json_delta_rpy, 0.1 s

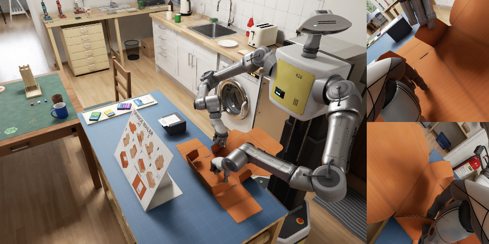R 435 -111 63, 23 0 -97, 0 100 0, 0, tips 19 44 122, 21 58 123, 7 49 67, -11 46 60. L 520 46 18, 1 0 -100, -2 100 0, 52, tips 11 -5 134, 16 -99 135, 7 -47 80, -11 -44 72. Base. Camera 1075 749 992, -37 -72 -59, -89 46 -1

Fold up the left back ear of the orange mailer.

{"right": {"position": {"x": 8.0, "y": 0.3, "z": -0.1}, "rotation": {"roll": -0.1, "pitch": 6.4, "yaw": 0.0}}, "left": {"position": {"x": 0.4, "y": 0.1, "z": 20.4}, "rotation": {"roll": 0.0, "pitch": 0.0, "yaw": -0.2}, "grip": 0.39, "thumb": {"thumb_x": 0.0, "thumb_y": 2.1, "thumb_z": -0.5}}}
